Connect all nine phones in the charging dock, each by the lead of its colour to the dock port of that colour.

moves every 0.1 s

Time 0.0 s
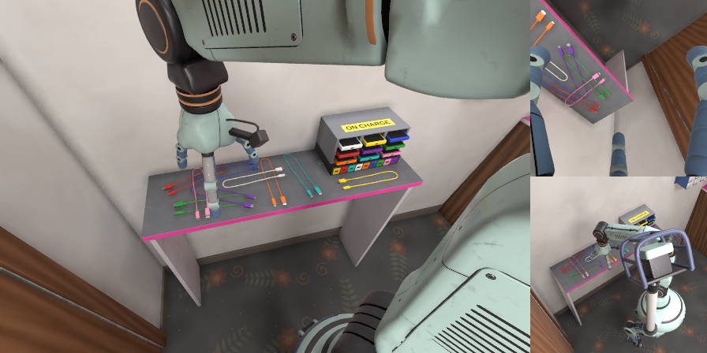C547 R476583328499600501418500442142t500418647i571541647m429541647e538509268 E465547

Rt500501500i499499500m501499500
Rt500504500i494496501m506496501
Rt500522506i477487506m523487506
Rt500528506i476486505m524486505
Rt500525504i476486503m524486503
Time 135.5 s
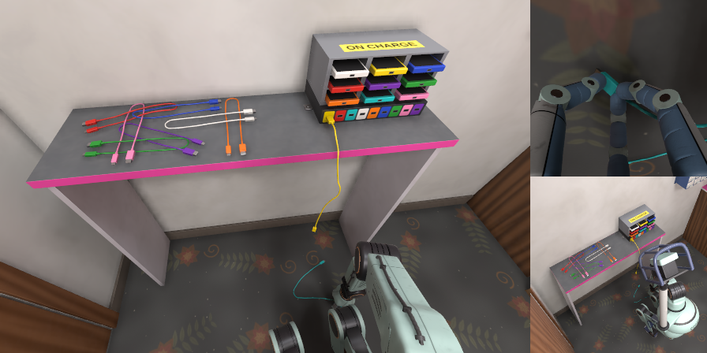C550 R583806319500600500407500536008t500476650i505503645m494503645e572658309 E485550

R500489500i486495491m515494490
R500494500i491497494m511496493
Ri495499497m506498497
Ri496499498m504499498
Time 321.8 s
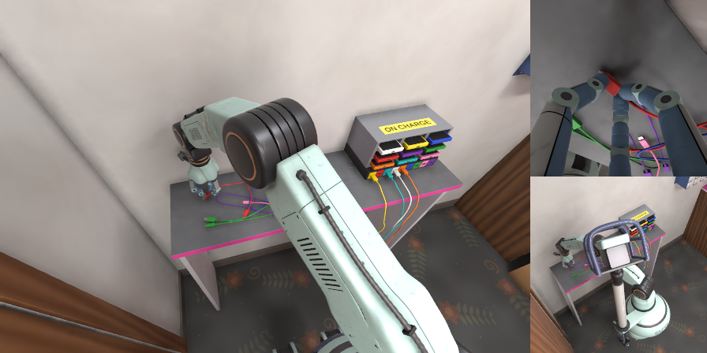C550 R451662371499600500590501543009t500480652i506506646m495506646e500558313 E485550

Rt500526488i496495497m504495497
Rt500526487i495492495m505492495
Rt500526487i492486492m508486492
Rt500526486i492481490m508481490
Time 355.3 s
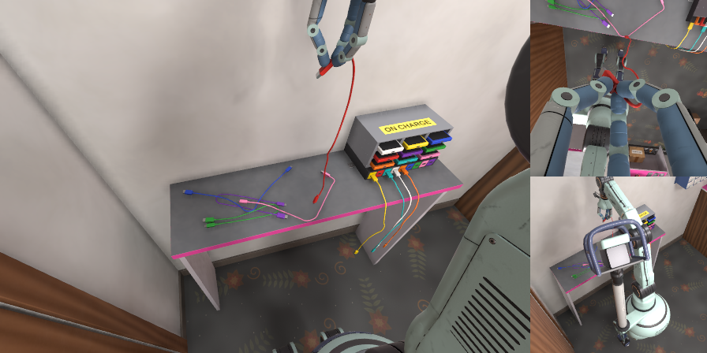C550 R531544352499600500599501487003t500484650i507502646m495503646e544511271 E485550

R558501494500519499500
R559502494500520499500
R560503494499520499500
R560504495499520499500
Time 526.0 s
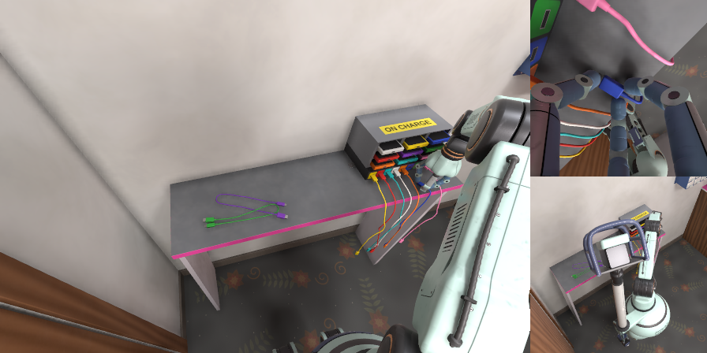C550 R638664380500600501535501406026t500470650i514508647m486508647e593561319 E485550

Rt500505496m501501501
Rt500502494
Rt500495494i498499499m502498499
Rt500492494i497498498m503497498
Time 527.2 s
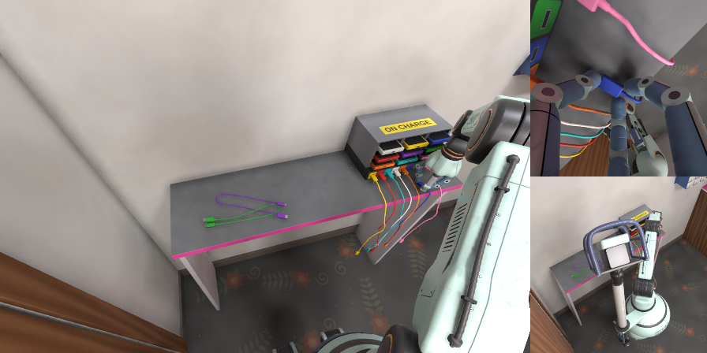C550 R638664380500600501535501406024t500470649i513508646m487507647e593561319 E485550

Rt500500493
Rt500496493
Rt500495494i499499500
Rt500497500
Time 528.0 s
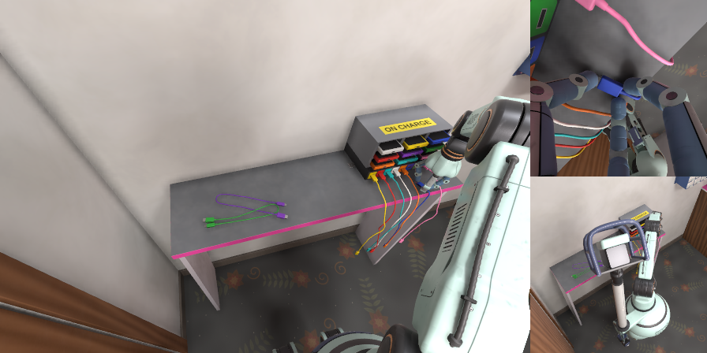C550 R638665380500600500535500406026t500467646i512507647m487507647e593561319 E485550

Rt500505504i483489491
Ri482489489m514492495
Rt500507500i481488486m516492493
Rt500508496i482488485m517492491
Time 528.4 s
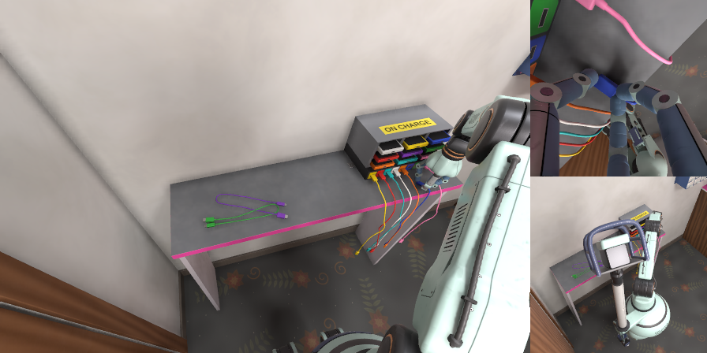C550 R638664380500600501535501406015t500466650i504503645m493503646e593561319 E485550

Rt500506493i482487484m519491488
Rt500502493m521491485
Rt500504493m521492485
hold
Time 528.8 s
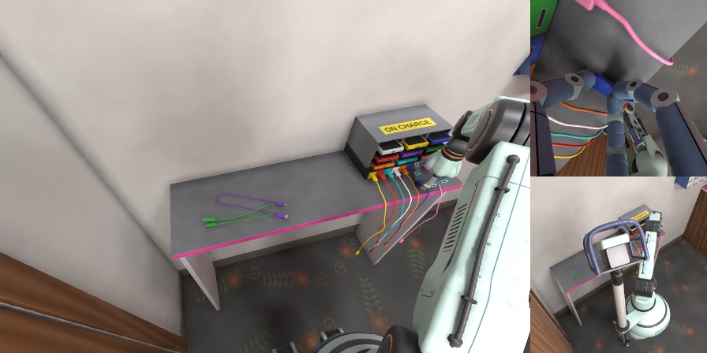C550 R638665380500600500535501406014t500466643i505498643m495498644e593561319 E485550

Rt500507504i497503500m504503499
hold
Rt500504504
Ri493503498m509503495
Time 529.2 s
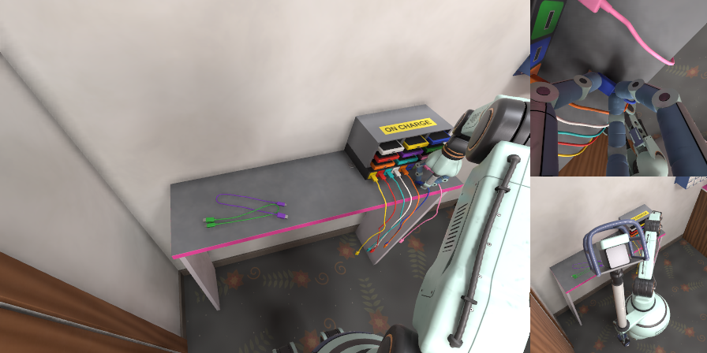C550 R638664381500600501535502407012t500471647i506501644m493501645e593560319 E485550

Ri490503496m512504494
R500503497i487502494m514504493
R500500499i487499493m517501491
R500498500i486496492m518498490
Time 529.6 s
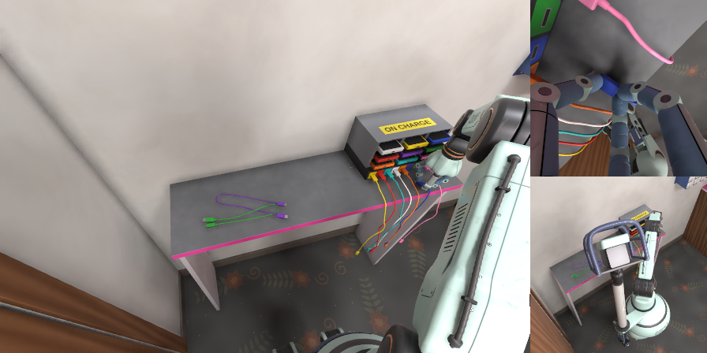C550 R638664380499600501535501406012t500472647i505505645m494505645e593560318 E485550

R500496501i493497496m510496495
R500495501i496497498m506496497
Ri497497498m505497497
Ri495497496m507496495
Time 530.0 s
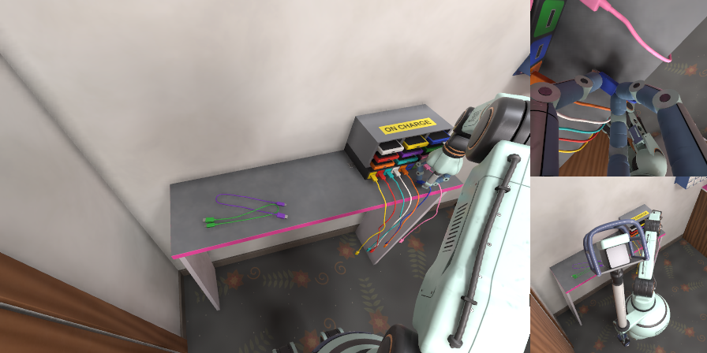C550 R638662380500600500535500407012t500471647i505502644m494503645e592560318 E485550

Ri492496495m510495493
R500499500i489496493m513494491
R499497501i487496492m515494490
R499496502i485497492m516496490
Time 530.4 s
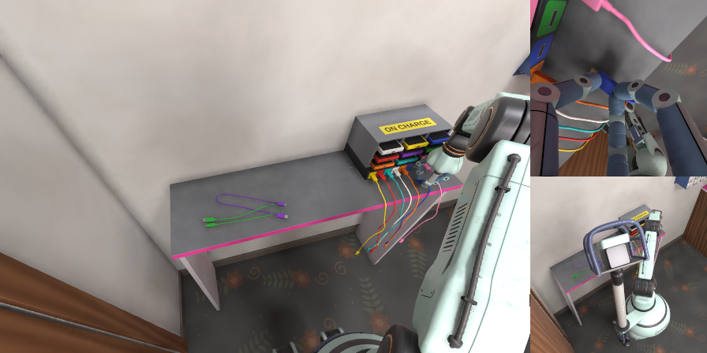C550 R638661381500600500535500406011t500471647i505500643m494501644e592560318 E485550

Rt500501500i493500497m510498495
Ri496501499m506500497
Ri497501499m505500498
Ri495501498m507500497
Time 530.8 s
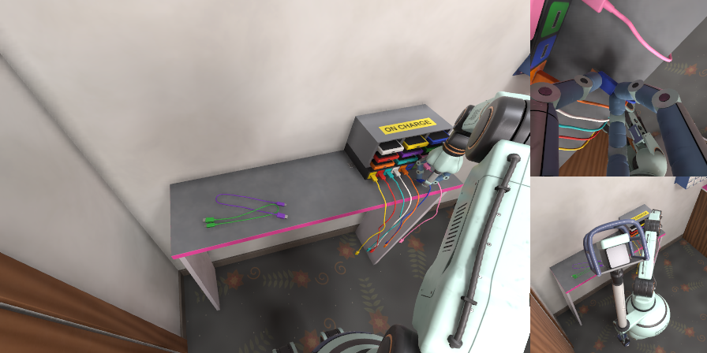C550 R638661381500600500535500406011t500471647i505501644m494502645e592560319 E485550

Ri493501497m510499495
Ri490500496m514498492
Ri488499494m517497490
Ri490499495m514497492
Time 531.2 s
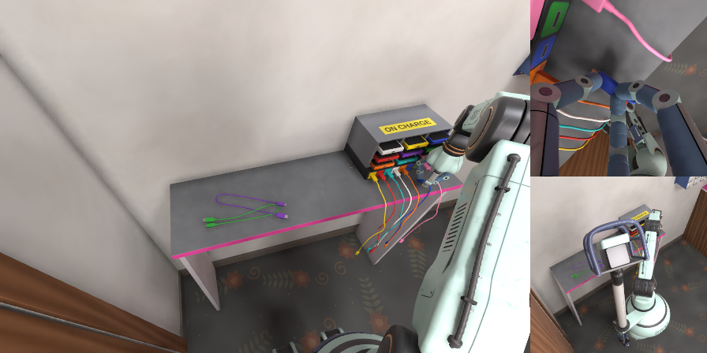C550 R638661381500600500535500406011t500471647i505502644m494503645e592560318 E485550

Ri495499498m507498496
Ri496499498m505499497
Ri497499499m504499498
Ri494499497m508498496
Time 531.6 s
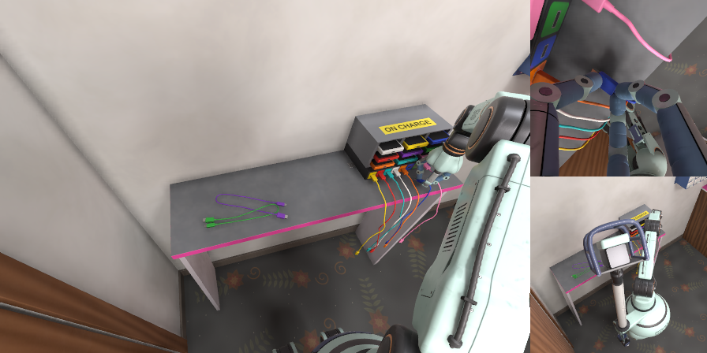C550 R638661381500600500535500406011t500471647i505502644m493503645e592560318 E485550

Ri492498496m511497493
Ri490498494m515496491
Ri487497493m516496490
Ri491499495m510497494
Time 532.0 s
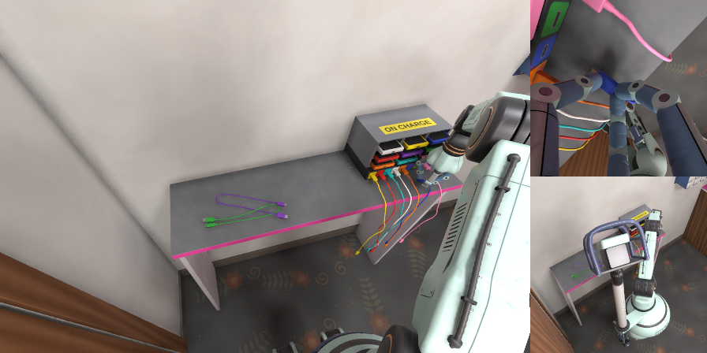C550 R638661381500600500535500406011t500471647i505501644m494502645e592560318 E485550

Ri495499498m506499497
Ri497500499m505499498
Ri496500498m506499497
Ri494499497m509498495
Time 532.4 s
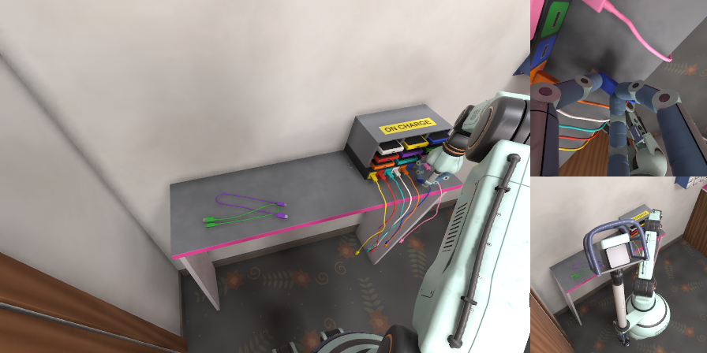C550 R638661381500600500535500406011t500471647i505502644m494502645e592560318 E485550

Ri491499495m513497492
Ri489499494m515497491
Ri487498492m517497490
Ri493499497m509498495
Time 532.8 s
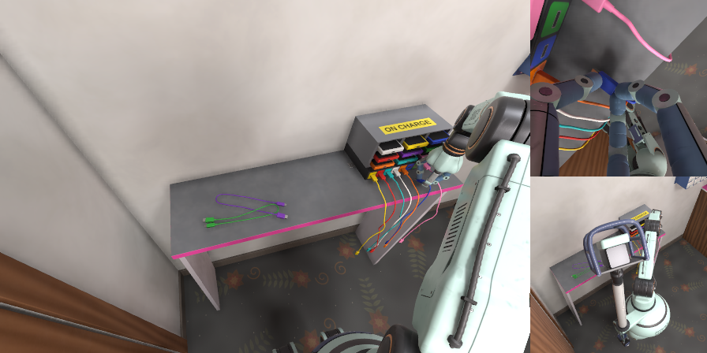C550 R638661381500600500535500406011t500471647i505502644m494502645e592560318 E485550

Ri496500498m506499497
Ri497500499m504499498
Ri495500498m506499497
Ri493499497m510498495
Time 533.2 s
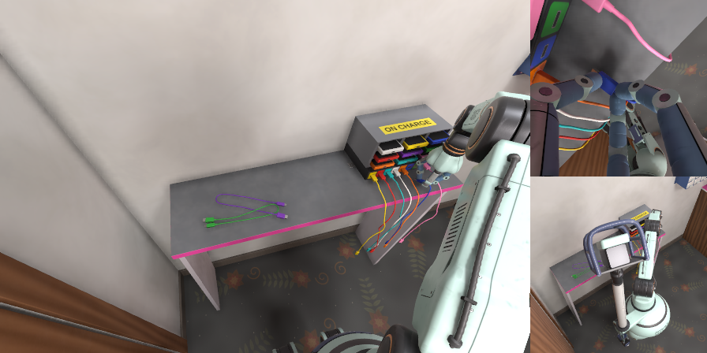C550 R638661381500600500535500406011t500471647i505502644m494502645e592560318 E485550

Ri490499495m513497492
Ri488498494m516496490
Ri487498493
Ri494499497m508498496
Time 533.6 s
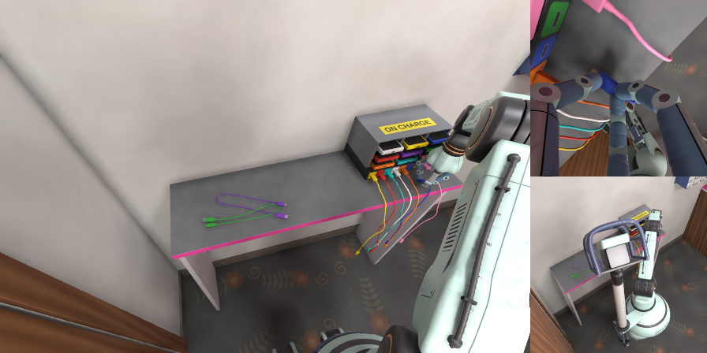C550 R638661381500600500535500406011t500471647i505502644m494502645e592560318 E485550

Ri496500498m505499497
Ri497500499m504499498
Ri495499498m507498496
Ri492499496m511497494
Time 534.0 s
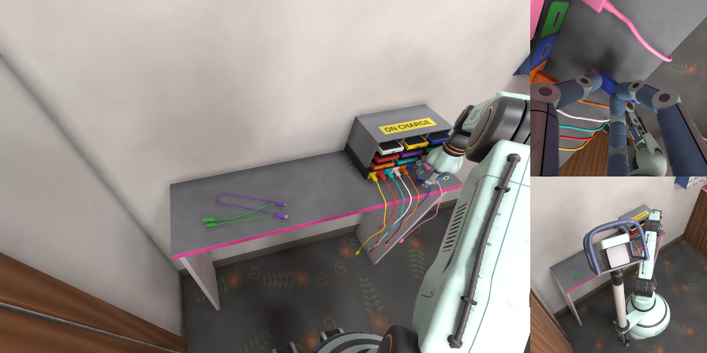C550 R638661381500600500535500406011t500471647i505502644m494502645e592560318 E485550

Ri490499495m514497491
Ri488498493m517496490
Ri490499495m513497493
Ri495499497m507498496
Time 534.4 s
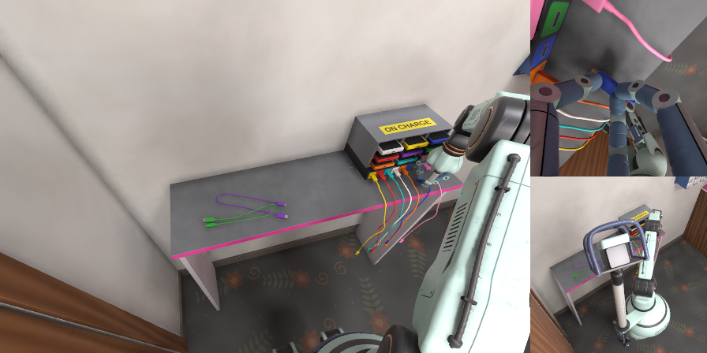C550 R638661381500600500535500406011t500471647i505502644m494502645e592560318 E485550

Ri496500498m505499497
Ri497500498
Ri494499497m508498495
Ri491499496m512497493
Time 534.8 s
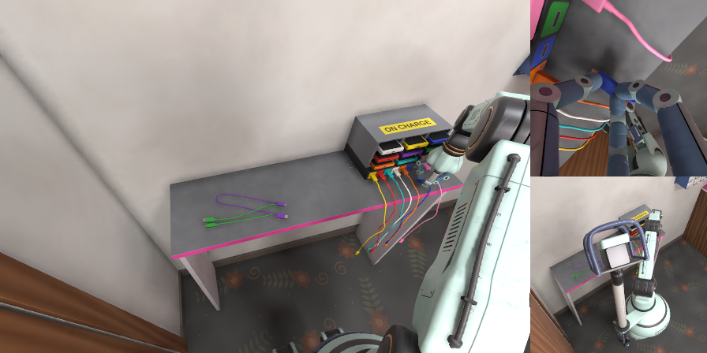C550 R638661381500600500535500406011t500471647i505502644m494502645e592560318 E485550

Ri488499495m515497491
Ri486499494m517497490
Ri492499497m510498494
Ri496500498m506499497
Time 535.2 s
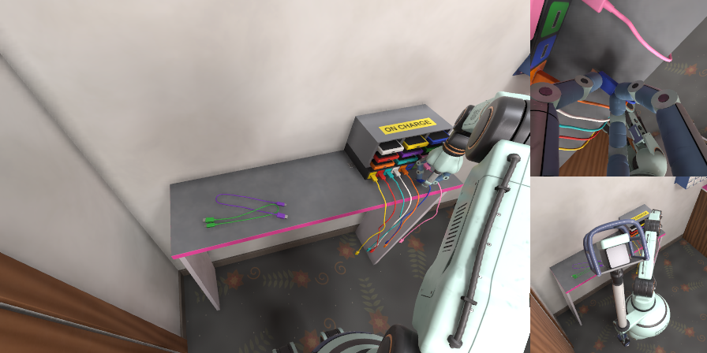C550 R638661381500600500535500406011t500471647i505502644m493502645e592560318 E485550

Ri497500498m505499497
Rm505499498
Ri494499497m509498496
Ri492499495m512497493
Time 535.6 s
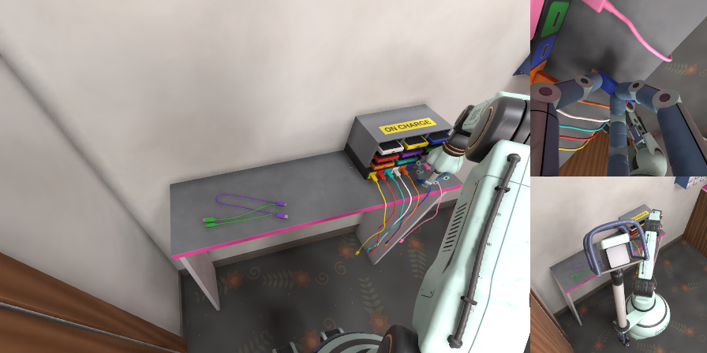C550 R638661381500600500535500406011t500471647i505502644m494502645e592560318 E485550

Ri489498494m515496491
Ri487498493m517496490
Ri493499497m511497494
Ri495500498m506499497
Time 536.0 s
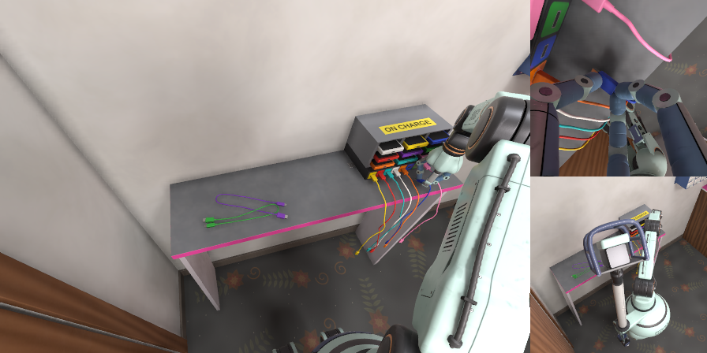C550 R638661381500600500535500406011t500471647i506501644m494502645e592560318 E485550

Ri496500499m504499498
Ri495500498m506499496
Ri492499497m510498494
Ri490499495m513497492
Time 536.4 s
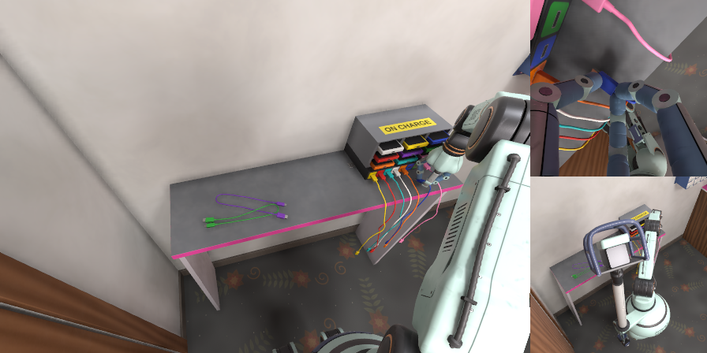C550 R638661381500600500535500406011t500471647i505502644m494502645e592560318 E485550

Ri488498493m516496490
Ri490499495m510498494
Ri495499498m506499497
Ri497500499m505499498
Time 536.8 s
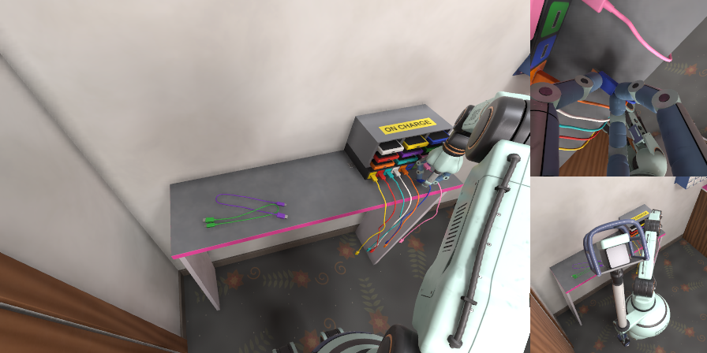C550 R638661381500600500535500406011t500471647i505502644m493502645e592560318 E485550

Ri496499498
Ri494499497m509498495
Ri491499495m513497492
Ri489498493m516496490
